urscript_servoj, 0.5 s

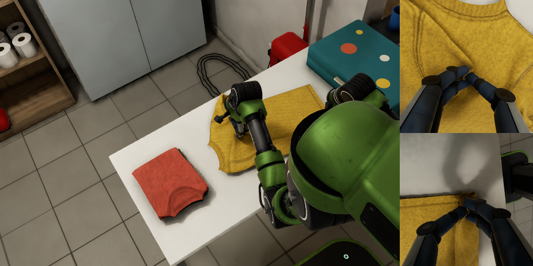R joints -8 -13 120 -10 -76 -161, 408 -190 29, -13 3 -99, -97 19 13, 0, tips 0 -7 146, 12 4 148, -12 4 147. L joints -18 16 87 -11 -72 -163, 578 81 31, -13 3 -99, 99 -1 -13, 0, tips 0 7 146, 12 -4 148, -12 -1 146. Torso joints 632. Base. Camera -92 488 1136, 55 -22 -81, -51 -85 -12
servoj([-0.1328, -0.2332, 2.0897, -0.1770, -1.3188, -2.8159]) # right
rq_move(255) # right
set_thumb([0.000, -0.007, 0.146]) # right
set_index([0.012, 0.004, 0.148]) # right
set_middle([-0.012, 0.004, 0.147]) # right
servoj([-0.3100, 0.2705, 1.5247, -0.1901, -1.2611, -2.8452]) # left
rq_move(255) # left
set_thumb([0.000, 0.007, 0.146]) # left
set_index([0.012, -0.004, 0.148]) # left
set_middle([-0.012, -0.001, 0.146]) # left
set_torso([0.632])
set_base([0.000, 0.000, 0.0000])

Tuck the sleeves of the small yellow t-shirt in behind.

servoj([-0.1341, -0.2446, 2.0884, -0.1856, -1.2753, -2.8083]) # right
set_thumb([0.000, 0.024, 0.126]) # right
set_index([0.012, -0.022, 0.133]) # right
set_middle([-0.012, -0.018, 0.133]) # right
servoj([-0.3131, 0.2565, 1.5317, -0.1980, -1.2252, -2.8416]) # left
set_thumb([0.000, -0.024, 0.125]) # left
set_index([0.012, 0.022, 0.132]) # left
set_middle([-0.012, 0.022, 0.133]) # left
set_base([0.000, 0.000, -0.0002])
